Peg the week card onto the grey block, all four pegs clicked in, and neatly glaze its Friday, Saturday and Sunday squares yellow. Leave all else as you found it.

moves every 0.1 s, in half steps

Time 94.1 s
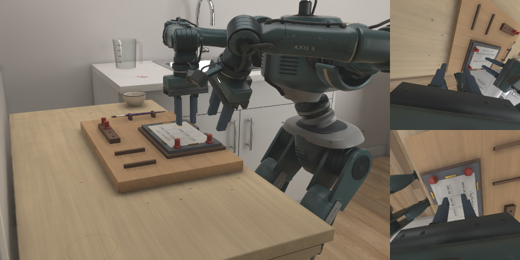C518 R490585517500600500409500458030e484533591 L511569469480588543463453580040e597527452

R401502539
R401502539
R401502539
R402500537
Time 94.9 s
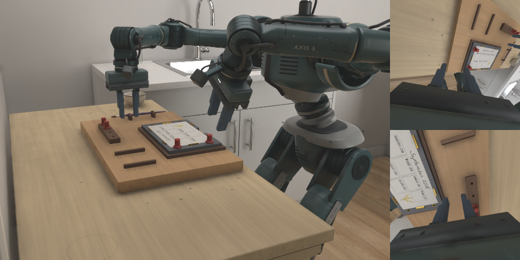C518 R451585533501600500409500458030e478535603 L512569469480588543463453580040e597527452

R402502537
R410502534
R444500523
R479500508
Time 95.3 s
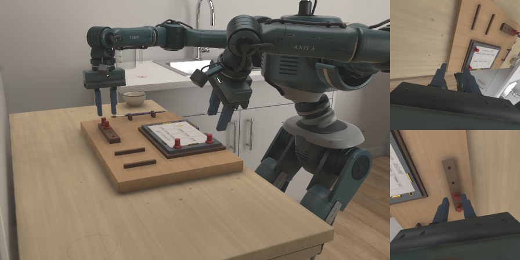C518 R434585540501600500409501458030e479536600 L511569469480588543463453580040e597527452

hold
R500500500502502501500
hold
hold
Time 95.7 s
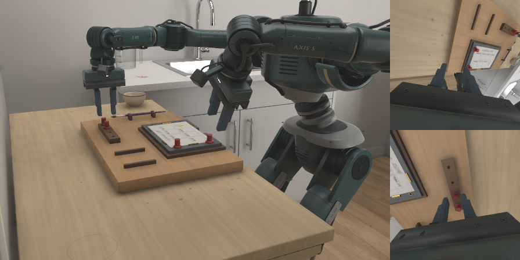C518 R434585540500600500409501459030e479535599 L512569469480588543463453580040e597527452

R496520509
R493542516
R493550516
R498542505
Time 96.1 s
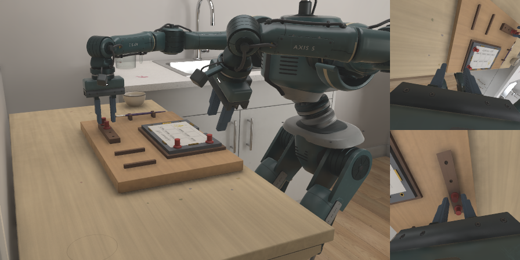C518 R433592542500600501409501459030e478539602 L511569469480588543463453580040e597527452

R499524502499500502500
R500510500
hold
R503500499500498500470
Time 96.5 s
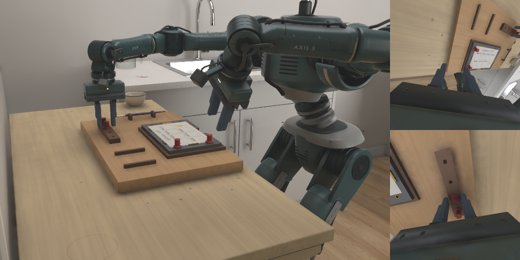C518 R433595543500600500409500459030e478540603 L512569469480588543463453580040e597527452

hold
hold
hold
hold
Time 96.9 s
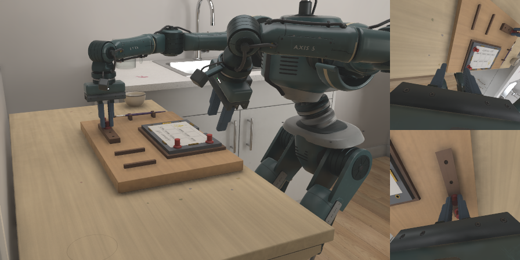C518 R433595542500600500409500458014e478540603 L512569469480588543463453580040e597527452

hold
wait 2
R500462500
R506428501
R540428505
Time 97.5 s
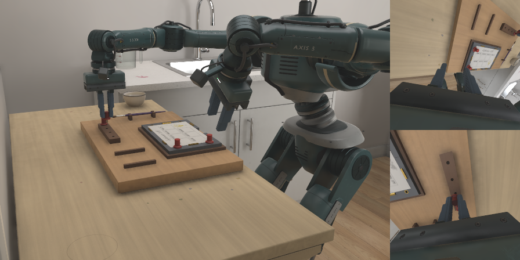C518 R434586542499600500409499458014e478537603 L512569469480588543463453580040e597527452

R576460512
R598484515
R607496515
R612502515
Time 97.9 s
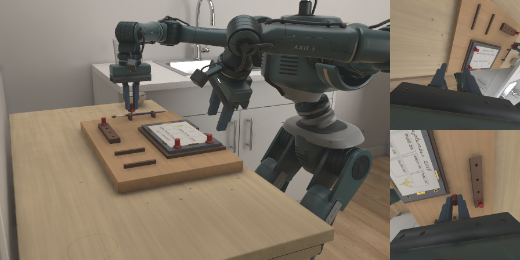C518 R452582545499600500409499458014e475533616 L511569469480588543463453580040e597527452

R605504514
R568502510
R527502503
R504502502499502497500
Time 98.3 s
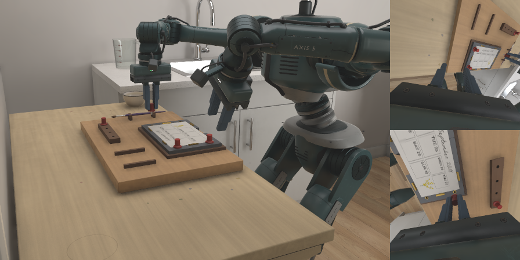C518 R466583547499600500409500458014e474533621 L512569469480588543463453580040e597527452

R500502500
hold
R500504500
R499520502
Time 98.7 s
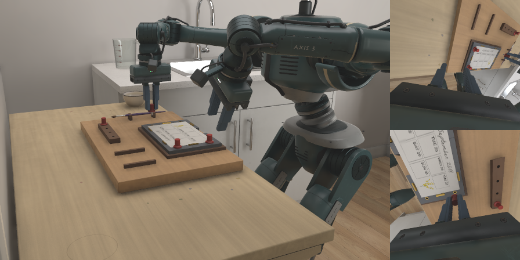C518 R466583547500600500409500459014e474534621 L512569469480588543463453580040e597527452

R500536504
R501542503
R500538500
R500530500
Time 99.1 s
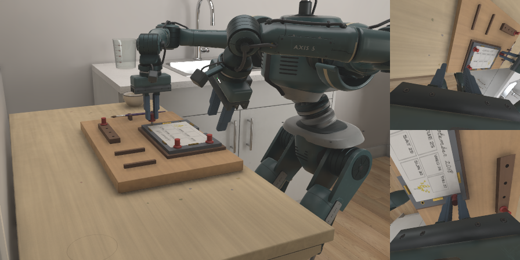C518 R466591547500600500409500459014e474537622 L512569469480588543463453580040e597527452

R500524500
R500518500
R500516500
R500516500
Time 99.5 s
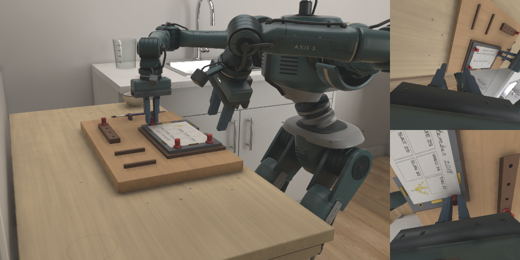C518 R466594547500600500409499459014e474539622 L512569469480588543463453580040e597527452

R500516500
R500514500
R500518500
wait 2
R500512500501500498510
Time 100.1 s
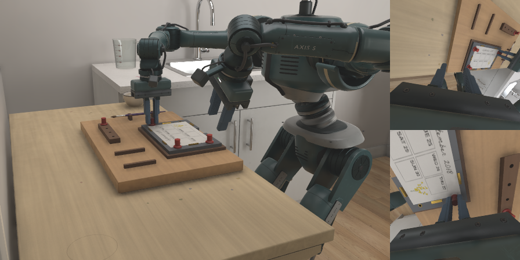C518 R466594547499600500409499459014e474539622 L512568469480588542463453580040e597527452

R500508500501500498513
R500502500
hold
hold
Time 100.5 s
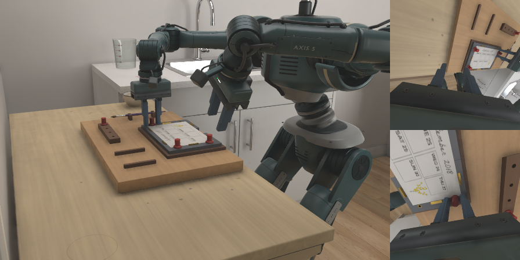C518 R466595547500600500409500459027e474540622 L512569469480588543463453580040e597527452

R498492499500500500503
R489462500
R473434501
R440446502
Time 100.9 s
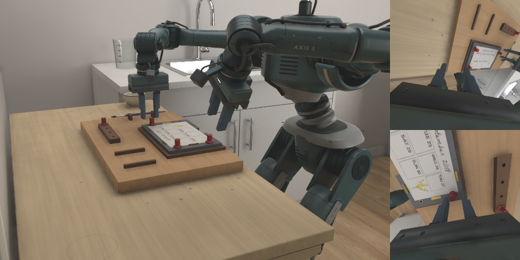C518 R463588548500600500409500459030e474536622 L512569469480588543463453580040e597527452

R411478502
R394500501
R394504503
R394504503
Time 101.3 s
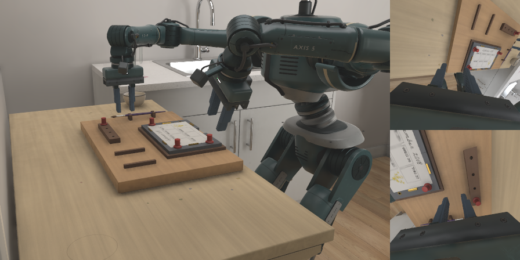C518 R444585548501600500409501459030e474536616 L511569469480588542463453580040e597527452

R400502503
R436502502
R473502501
hold
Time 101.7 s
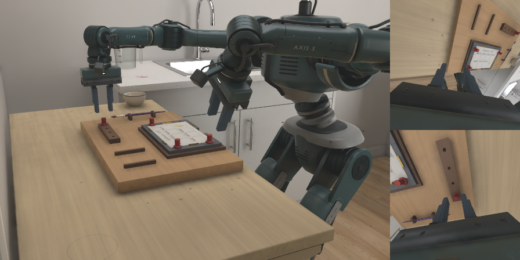C518 R430585549501600500409501459030e477536607 L511569469480588543463453580040e597527452

R498500499501500503500
hold
R500502500
R498520510
